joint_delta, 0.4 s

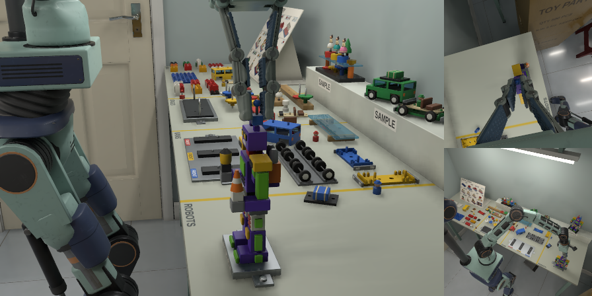R joints 29 46 -42 83 28 47 16, 349 -553 213, 0 -30 -95, -100 0 0, 12. Torso joints 403. Base. Camera 229 -1120 349, 13 94 -32, 99 -14 -1

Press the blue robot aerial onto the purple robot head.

R501503502502502495499488 B500500500
